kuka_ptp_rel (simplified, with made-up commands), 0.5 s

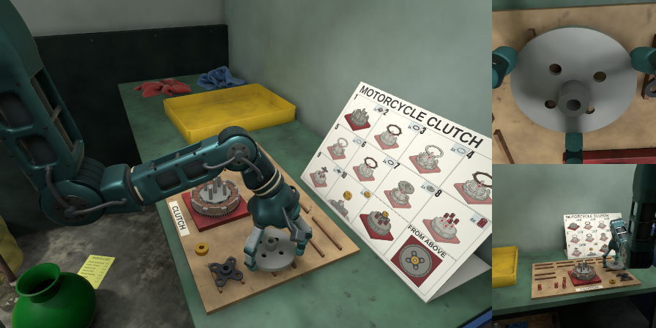R joints 47 1 107 -14 -71 -158, 312 -287 48, 0 0 -100, -36 93 0, 102, tips 0 -60 153, 51 30 152, -51 29 153. Torso joints 798. Base. Camera -96 -453 546, 73 40 -56, 49 -87 1

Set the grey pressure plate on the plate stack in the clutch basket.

PTP_REL {A1 -10.43, A2 0.05, A3 16.62, A4 -1.70, A5 -16.76, A6 -0.85}
GRIP(86.8)
